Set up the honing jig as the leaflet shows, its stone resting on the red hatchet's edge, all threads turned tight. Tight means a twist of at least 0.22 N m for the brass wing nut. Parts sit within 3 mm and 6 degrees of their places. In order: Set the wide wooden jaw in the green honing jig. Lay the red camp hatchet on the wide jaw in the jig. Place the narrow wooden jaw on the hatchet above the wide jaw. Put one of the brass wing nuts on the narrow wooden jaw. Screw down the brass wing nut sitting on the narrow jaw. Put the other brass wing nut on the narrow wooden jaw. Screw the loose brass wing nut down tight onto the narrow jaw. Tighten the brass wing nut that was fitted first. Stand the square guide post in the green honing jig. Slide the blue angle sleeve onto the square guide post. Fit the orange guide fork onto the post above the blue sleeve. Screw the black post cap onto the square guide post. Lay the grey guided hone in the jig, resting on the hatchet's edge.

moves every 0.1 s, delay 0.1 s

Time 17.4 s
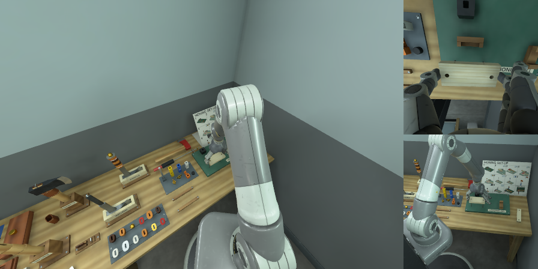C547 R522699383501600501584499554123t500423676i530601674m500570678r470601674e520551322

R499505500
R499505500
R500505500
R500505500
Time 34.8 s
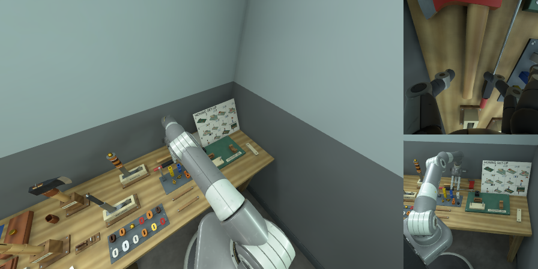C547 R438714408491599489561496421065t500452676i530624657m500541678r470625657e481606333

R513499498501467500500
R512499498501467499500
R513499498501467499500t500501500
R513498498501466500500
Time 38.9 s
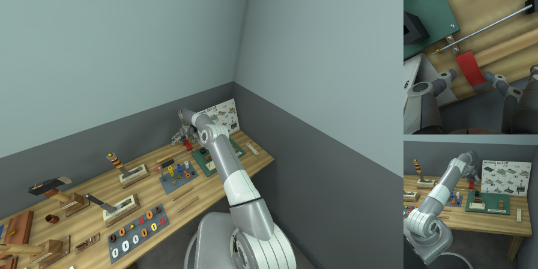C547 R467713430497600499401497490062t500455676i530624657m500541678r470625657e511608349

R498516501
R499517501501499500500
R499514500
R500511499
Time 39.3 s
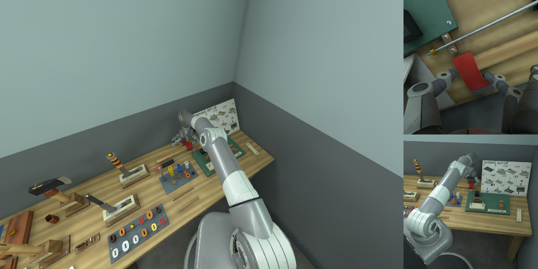C547 R467719430497600499401497489062t500455676i530624657m500541678r470625657e509613349

R500505500
hold
hold
R500500500t500505500m500495500
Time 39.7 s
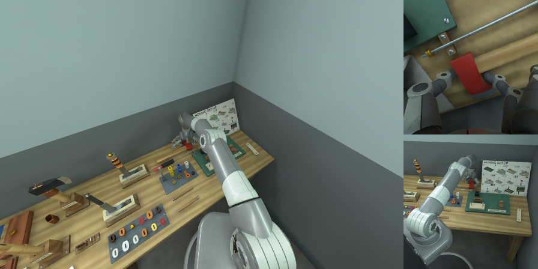C547 R466722430497600500401497489062t500455676i530624657m500541678r470625657e509615349

hold
Rt500505500
Rt500505500m500495500
Rt500505500m500495500
Rt500501500m500495500
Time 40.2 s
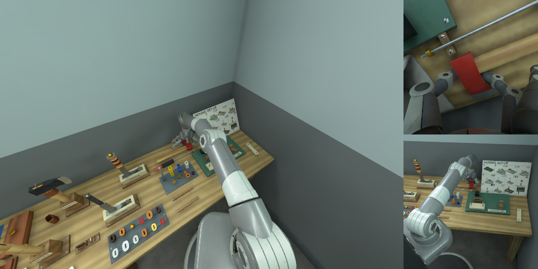C547 R466722430497600500401497489053t500460676i530624657m500536678r470625657e509615349

Rt500501500m500499500
Rt500509498i500497503m500488497r500498501
Rt500518495i500493506m500476492r500495504
Rt500524493i500493506m500467488r500491507
Ri500492506r500492506
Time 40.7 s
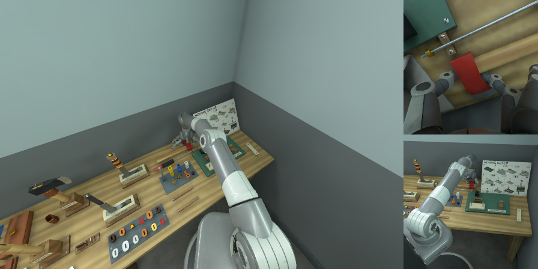C547 R466722430497600500401497489047t500462676i530622659m500533678r470620661e509615349

Rt500523493i500492506m500467488r500495504
Ri500492506r500498502
Ri500492505
Ri500492505r500499500
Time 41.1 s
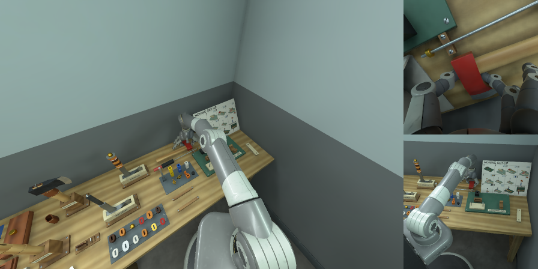C547 R466722430497600500401497489044t500464675i530613666m500532677r470609669e509615349

Ri500492505r500499501
Ri500492505r500497502
R500498500i500492504r500495503
Rr500498501
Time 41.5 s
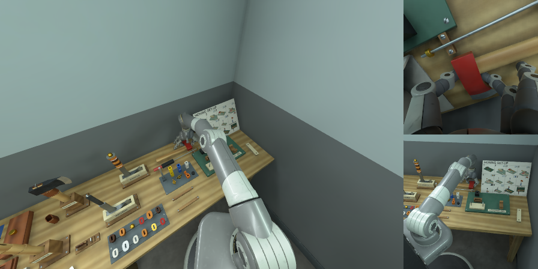C547 R466722430497600500401497489044t500464675i530603672m500532677r470608670e509615349

Ri500496502r500499501
Ri500495502r500498501
hold
Rr500500499
Rr500499500
Rr500497501
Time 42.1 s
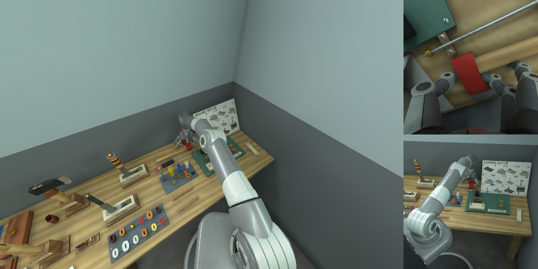C547 R466722430497600500401497489044t500464675i530597675m500531677r470603673e509615349

Rr500494503
hold
Rr500495502
hold
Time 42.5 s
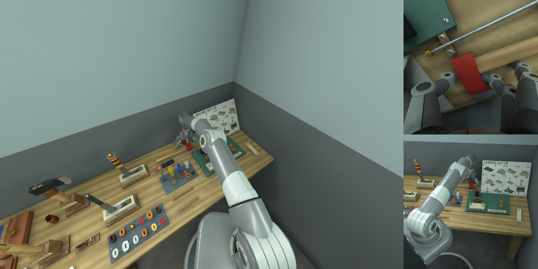C547 R466722430497600500401497489044t500464675i530597675m500531677r470598675e509615349

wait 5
R501488500
R502477498500501500500
R507468492500506500500
R514463482500511500500
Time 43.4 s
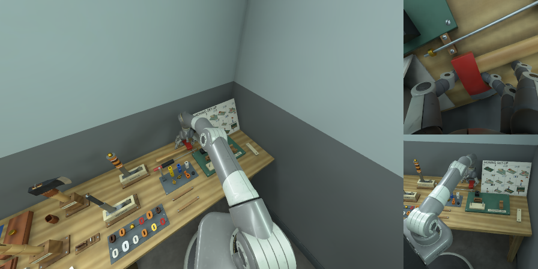C547 R467719430498600500401498489044t500464675i530596675m500532678r470595676e510611348

R520466474500516501500
R525471469500519501500
R527475465499522500500
R528473464499523500500
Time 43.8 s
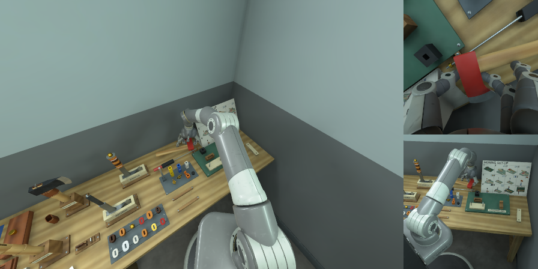C547 R475706420498600501401498512042t500466675i530595676m500531678r470595676e518586345

R529473463499524501500
R530474462499525501500e518456476
R530477463499527500500
R530480464499529500500
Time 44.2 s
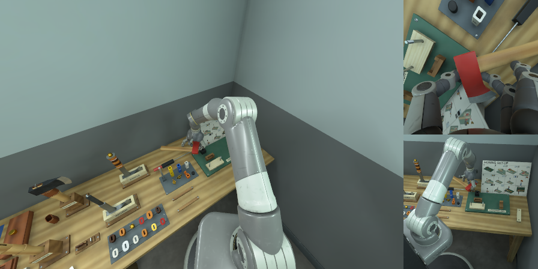C547 R487696403498600502412497548042t500466675i530595676m500531678r470595676e525564335

R529484465499531500500
R528489468500532500500
R526493471500532500500
R524496473499532500500
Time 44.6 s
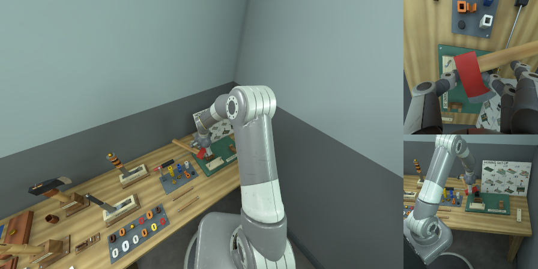C547 R500691388499600503444497583042t500466675i530595676m500531678r470595676e528550323

R524497473499532500500
R524496473500532500500
R524496474500531500500
R524496474500531500500
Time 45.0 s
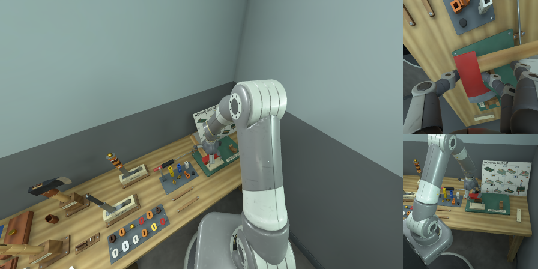C547 R511691376500600502490498600042t500466675i530595676m500531678r470595676e527544315

R524498474500532500500
R525499475501534500500
R522502478501534500500
R519507481500533499500t500521494m500472488r500499500
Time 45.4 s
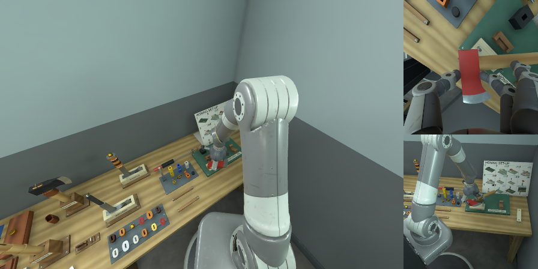C547 R521691365501600502538498592032t500469674i530595676m500524676r470595676e527539309

R516518485499532499500t500514497m500487496
R514524489499532500500t500511498m500491499
R510519493500524500500t500494505i500530481m500513510r500530481
R504507497500510499500t500495505m500511509
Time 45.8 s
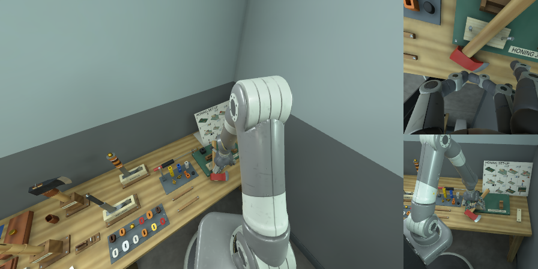C547 R529697358502600501578498562000t500485671i530595676m500503669r470594676e525541311

R500501499500502499500t500498503i500525483m500509507
Rt500501502m500501503
Rt500504501m500497501
R500500500500500500500t500504500m500495500
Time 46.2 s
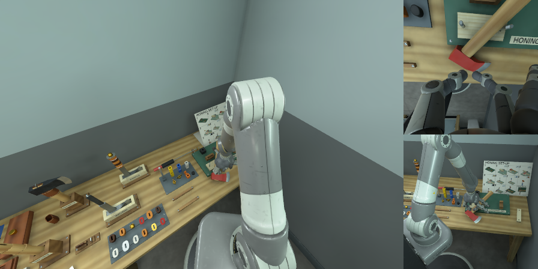C547 R530699358503600501584497554009t500481675i530623658m500513678r470623658e524542313

Rt500505500m500495500
R500500500t500498500m500506500
R500501499502498502500t500488500m500516500
R500503499504495503500t500479500m500525500
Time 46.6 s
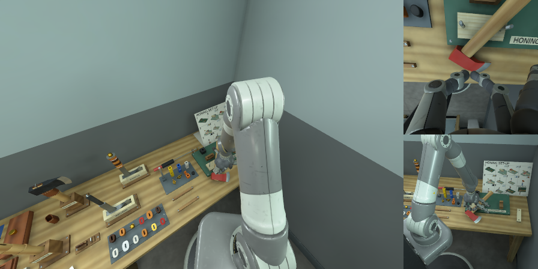C547 R530700357503600501584497554001t500485676i530624657m500509678r470624657e524542312

R500505498507492505500t500476500m500526500
R500506498509491506500
R501505497509492506500t500489500
R501505497508492505500
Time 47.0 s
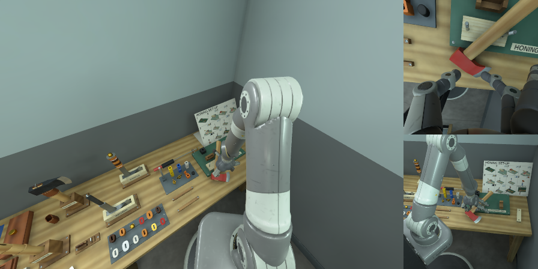C547 R530702357496599511578497562050t500463676i530624657m500536678r470624657e534541313

R500505498508492505500
R500505498508493506500
R501505498507493506500
R500506498508492506500
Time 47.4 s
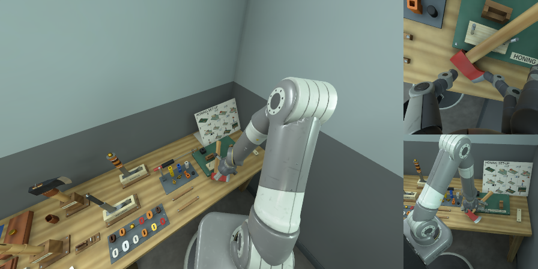C547 R530704356487597522570494571058t500458676i530624657m500540678r470624657e552543314

R499507498510490507500
R500508497511489508500e560525498
R501508498511489508500e560529496
R499508497511489508500e561534492
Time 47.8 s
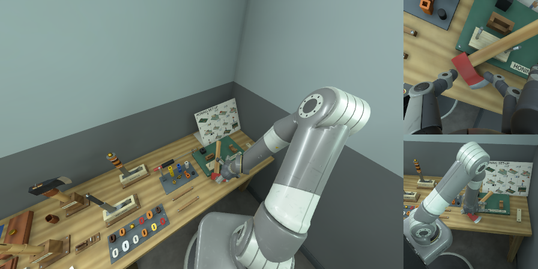C547 R529707356474591532560489579058t500458676i530624657m500540678r470624657e574551314

R500508498510490508500e558535488
R500507498509491508500e550535486
R500506498507493506500e538528487
R500504498505495503500e526521490
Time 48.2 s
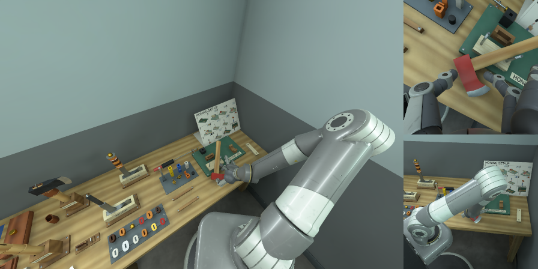C547 R529710355459582540548482586058t500458676i530624657m500540678r470624657e597565310

R500502499503497502500e514511494
hold
hold
hold
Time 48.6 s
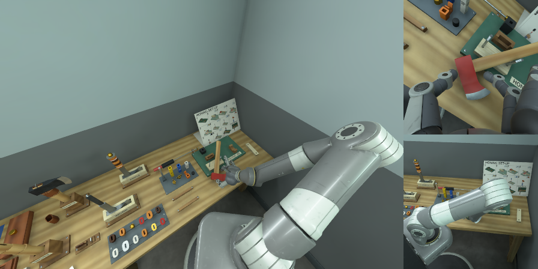C547 R529711355454578542544479587058t500458676i530624657m500540678r470624657e604570307

hold
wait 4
R500502500
hold
hold
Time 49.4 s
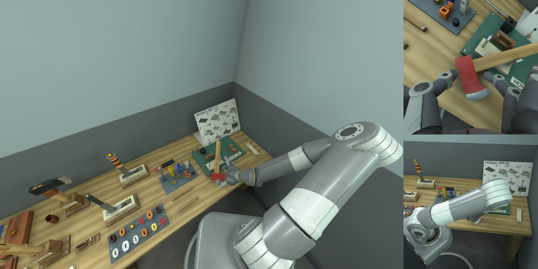C547 R529711355454578542545480587058t500458676i530624657m500540678r470624657e605570307

hold
R499506500500501499500
R498513500500502498500
R498518502500502498500
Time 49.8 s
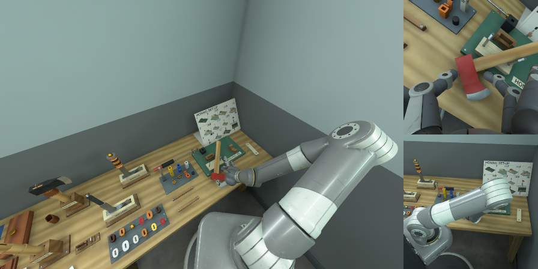C547 R528713355455579542545479587058t500458676i530625657m500540678r470624657e604571309

R498519502500501498500
R498516503
R498511503
R499506501
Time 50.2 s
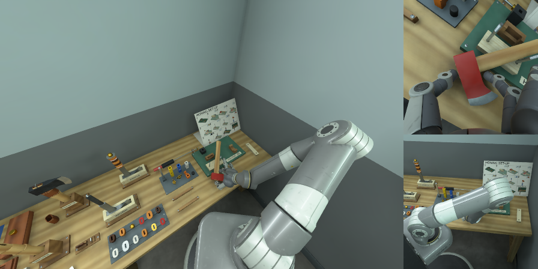C547 R527721356457580543546479586058t500459676i530625657m500540678r470624657e601577316

Rt500504500m500495500
Rt500504501
R501503502501501499500m500495500
Rt500504501m500495500
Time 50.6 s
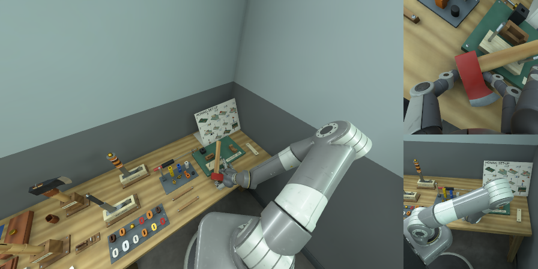C547 R527721356457580542546480586051t500462675i530625657m500537678r470624657e602578317

Rt500505500m500499500
Rt500505500
Rt500505500
Rt500505500
Rt500505500
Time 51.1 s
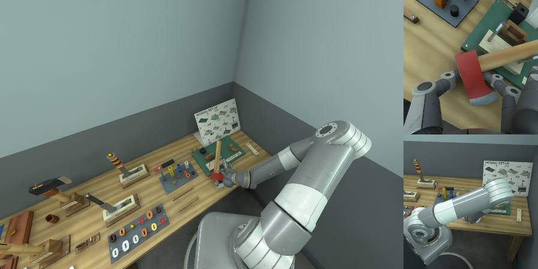C547 R527721356457580542546480586047t500466676i530625657m500537679r470624657e601578317

Rt500505500
Rt500507499i500498502m500486497r500498502
Rt500514496i500494505m500473492r500493506
Rt500521493i500493506m500463487
Ri500492506m500465487r500492506
Rt500522492i500492506m500465487r500492506
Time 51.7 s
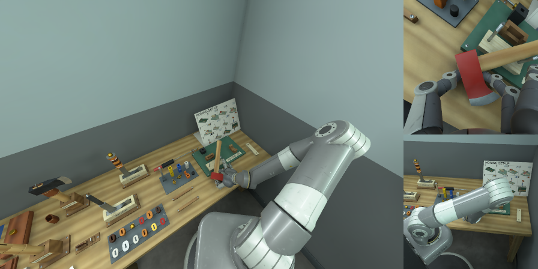C547 R527721356457580542546479586042t500469676i530620661m500534678r470619662e601578318

Ri500492506r500492506
Ri500492505r500492505
R502500501i500492505r500492505
R501493501i500492505r500492505
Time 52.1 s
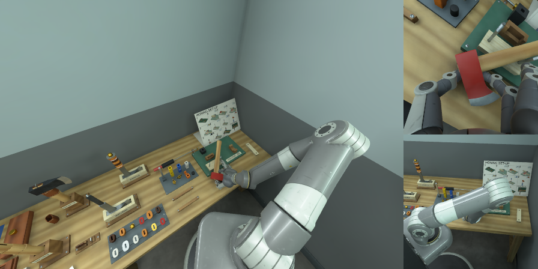C547 R527721356457580542546479586041t500469675i530611668m500534678r470610668e601578318

R500484501i500492505r500492505
R499476501498500499500t500522493i500492504r500492504
R499470499496500498500
R498470499494501496500
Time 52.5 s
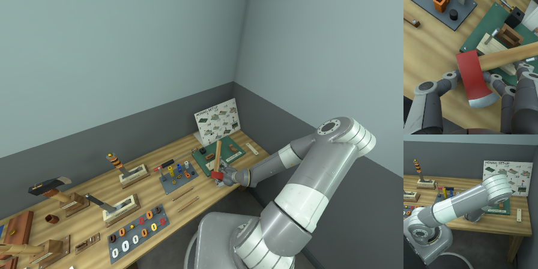C547 R527716356458581541546480587041t500469675i530601674m500534678r470601674e598572315

R498473499493501495500i500496502r500496502
R497475500492500495500
R498476500491500496500
R497477502492502496500
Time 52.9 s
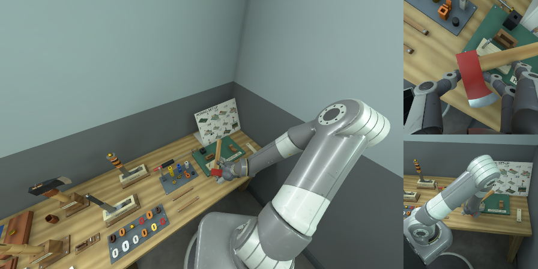C547 R526705355464588531546488588041t500469675i530596676m500534678r470596676e585554311

R495479505493504496500
R493484508495507497500
R492490511498509499500
R493494512500510500500
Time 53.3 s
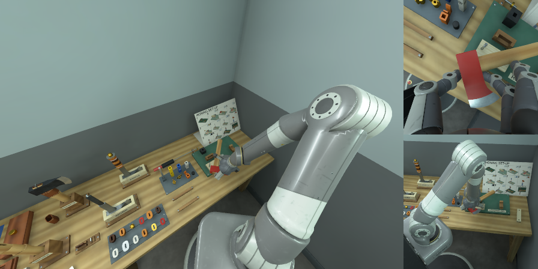C547 R524698357471593522551496586041t500469675i530595677m500534678r470594677e571544308

R493496512501511500500
R493496512502511500500
R493497512502510500500
R495497513502510499500
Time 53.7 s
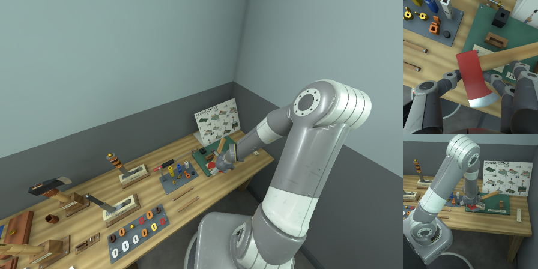C547 R521697363475593526565497576041t500469675i530595677m500534678r470594677e562543310

R496497513501510499500
R496496512501510500500
R497497511501511500500
R499498512501511499500
